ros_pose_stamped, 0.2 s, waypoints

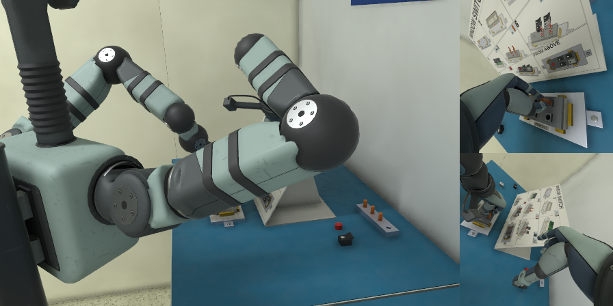R 402 -256 234, 1 1 -100, 94 34 1, 60, tips 12 -10 103, 13 89 104, 5 37 63, -8 34 56. L 451 -78 71, 2 -1 -100, -100 3 -2, 0, tips 13 -29 105, 15 -46 106, 5 -38 53, -9 -36 47. Base. Camera -273 -647 517, 74 57 -35, 59 -80 -6
right_pose: {position: {x: 0.4017, y: -0.2563, z: 0.2336}, orientation: {x: 0.574, y: 0.819, z: 0.004, w: 0.000}}
right_gripper: {position: 0.0603}
right_thumb: {thumb_x: 0.0123, thumb_y: -0.0102, thumb_z: 0.1030}
right_index: {index_x: 0.0126, index_y: 0.0887, index_z: 0.1039}
right_middle: {middle_x: 0.0051, middle_y: 0.0366, middle_z: 0.0627}
right_ring: {ring_x: -0.0084, ring_y: 0.0340, ring_z: 0.0556}
left_pose: {position: {x: 0.4512, y: -0.0783, z: 0.0713}, orientation: {x: -0.698, y: 0.716, z: -0.012, w: 0.005}}
left_gripper: {position: 0.0000}
left_thumb: {thumb_x: 0.0127, thumb_y: -0.0294, thumb_z: 0.1047}
left_index: {index_x: 0.0146, index_y: -0.0459, index_z: 0.1058}
left_middle: {middle_x: 0.0053, middle_y: -0.0377, middle_z: 0.0532}
left_ring: {ring_x: -0.0090, ring_y: -0.0362, ring_z: 0.0469}
base: {forward: 0.0000, left: 0.0000, turn_left: 0.000}

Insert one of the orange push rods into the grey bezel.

right_pose: {position: {x: 0.4018, y: -0.2562, z: 0.2335}, orientation: {x: 0.574, y: 0.819, z: 0.004, w: 0.001}}
right_gripper: {position: 0.0598}
right_thumb: {thumb_x: 0.0124, thumb_y: -0.0103, thumb_z: 0.1029}
right_index: {index_x: 0.0129, index_y: 0.0886, index_z: 0.1040}
right_middle: {middle_x: 0.0051, middle_y: 0.0366, middle_z: 0.0629}
right_ring: {ring_x: -0.0082, ring_y: 0.0338, ring_z: 0.0557}
left_pose: {position: {x: 0.4503, y: -0.0783, z: 0.0656}, orientation: {x: -0.698, y: 0.716, z: -0.012, w: 0.005}}
left_thumb: {thumb_x: 0.0157, thumb_y: -0.0394, thumb_z: 0.1017}
left_index: {index_x: 0.0150, index_y: -0.0357, index_z: 0.1018}
left_middle: {middle_x: 0.0053, middle_y: -0.0377, middle_z: 0.0531}
left_ring: {ring_x: -0.0090, ring_y: -0.0363, ring_z: 0.0470}
base: {forward: 0.0000, left: 0.0001, turn_left: 0.000}
